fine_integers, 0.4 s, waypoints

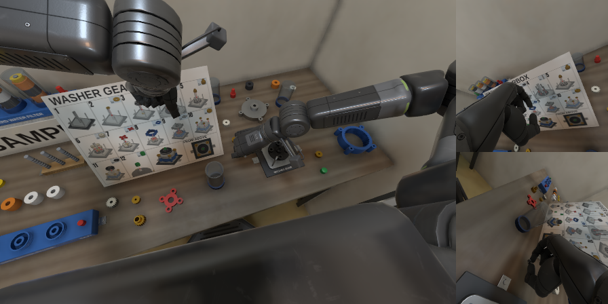R 341 -129 44, 26 1 -97, -6 100 -1, 0, tips 18 36 106, 19 54 108, 6 44 64, -10 42 58, -21 41 52. L 379 58 263, 0 -1 -100, -91 -42 0, 6, tips 17 -32 106, 18 -62 108, 6 -44 75, -10 -40 66, -22 -39 59. Base. Head -12 59. Camera 71 -15 566, 48 -11 -87, -21 -98 1
34122,-12926,4367,-925,28778,18,0,1787,3604,10643,1937,5368,10826,618,4438,6443,-996,4185,5763,-2149,4112,5226,37896,5836,26290,26454,-16867,81,567,1731,-3229,10647,1802,-6227,10775,633,-4363,7454,-1009,-4014,6622,-2170,-3894,5943,0,0,0,-2081,10274

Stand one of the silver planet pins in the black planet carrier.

32519,-12940,5160,-476,33692,-168,0,1850,4070,10425,2006,4973,10605,619,4447,6445,-1004,4203,5740,-2114,4114,5220,37866,5811,26300,26449,-16868,87,562,1732,-3210,10658,1796,-6242,10782,626,-4327,7407,-1012,-4020,6637,-2084,-3877,5932,-7,0,1,-2080,10271
